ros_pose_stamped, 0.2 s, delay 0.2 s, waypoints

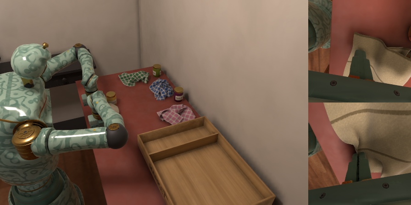R 393 -57 14, 1 -1 -100, 100 0 1, 2. L 388 115 25, 0 -1 -100, 100 -1 0, 0. Base. Camera 308 -1020 906, 28 75 -60, 93 -36 -1
right_pose: {position: {x: 0.3931, y: -0.0570, z: 0.0137}, orientation: {x: 0.706, y: 0.708, z: 0.001, w: 0.005}}
right_gripper: {position: 0.0018}
left_pose: {position: {x: 0.3880, y: 0.1146, z: 0.0246}, orientation: {x: 0.710, y: 0.704, z: -0.001, w: 0.003}}
left_gripper: {position: 0.0000}
base: {forward: 0.0000, left: 0.0000, turn_left: 0.000}

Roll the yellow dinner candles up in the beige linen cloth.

right_pose: {position: {x: 0.3936, y: -0.0573, z: 0.0115}, orientation: {x: 0.706, y: 0.708, z: -0.003, w: 0.006}}
right_gripper: {position: 0.0029}
left_pose: {position: {x: 0.3962, y: 0.1136, z: 0.0266}, orientation: {x: 0.708, y: 0.706, z: -0.005, w: 0.006}}
left_gripper: {position: 0.0423}
base: {forward: -0.0002, left: 0.0003, turn_left: -0.001}
